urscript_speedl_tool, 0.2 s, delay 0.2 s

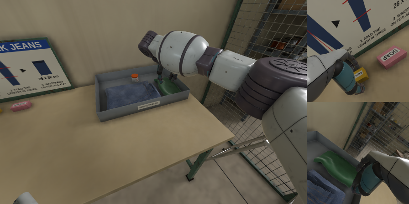R 80 370 633, 1 100 2, 89 -2 45, 50, tips 21 23 153, 30 93 155, 6 94 155. L -961 493 482, 0 100 0, 38 0 -93, 60, tips 21 -18 153, 30 -98 155, 6 -99 154. Base. Head 29 41. Camera 1321, 0 66 75, 100 0 0

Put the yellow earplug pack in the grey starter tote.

speedl(in_tool([0.000, 0.000, 0.000, 0.00, 0.00, 0.00]), a=5) # right
rq_move(147) # right
set_thumb([0.000, 0.000, 0.000]) # right
set_index([0.000, 0.000, 0.000]) # right
set_middle([0.000, 0.000, 0.000]) # right
speedl(in_tool([0.000, 0.000, 0.000, 0.00, 0.00, 0.00]), a=5) # left
rq_move(142) # left
set_thumb([0.001, -0.027, 0.000]) # left
set_index([0.000, 0.026, 0.000]) # left
set_middle([0.000, 0.022, 0.000]) # left
set_base([0.000, 0.000, 0.00])
set_head([0.00, 0.00])
